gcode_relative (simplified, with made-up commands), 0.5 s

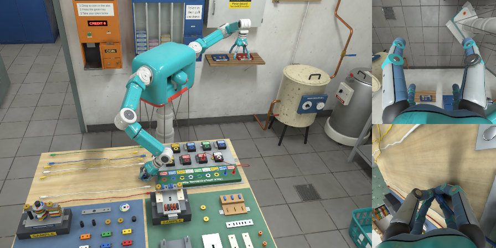R 300 -580 17, -51 -41 -76, 86 -22 -46, 4, tips 0 -4 121, 12 0 120, 0 13 121, -5 0 122. L 326 426 424, 0 0 -100, 0 -100 0, 126, tips 0 73 123, 73 0 123, 0 -73 123, -73 0 123. Base. Camera 1132 -1393 1267, -45 66 -60, 81 59 4

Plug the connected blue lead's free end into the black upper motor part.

T1 G91 G1 X0.3 Y-0.8 Z1.6 A0.0 B0.0 C0.0 S0.0
T1 M100 (thumb) 0.0 -31.1 28.9
T1 M100 (index) 38.5 0.0 38.6
T1 M100 (middle) 0.0 39.9 40.5
T1 M100 (ring) -39.4 0.0 45.0
